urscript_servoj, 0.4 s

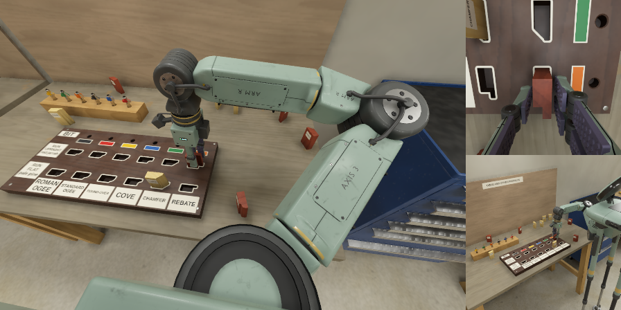R joints 42 105 -70 131 -66 92 2, 521 167 69, 0 5 -100, 100 1 0, 27. Torso joints 606. Base. Head 9 52. Camera 231 11 469, 61 9 -78, 15 -99 0
servoj([0.7261, 1.8370, -1.2211, 2.2779, -1.1435, 1.6043, 0.0307])
rq_move(197)
set_torso([0.606])
set_base([0.000, 0.000, 0.0000])
set_head([0.1499, 0.8998])

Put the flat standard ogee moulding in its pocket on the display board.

servoj([0.7265, 1.8519, -1.1899, 2.2619, -1.1136, 1.6221, 0.0268])
rq_move(184)
set_base([0.000, 0.000, 0.0001])
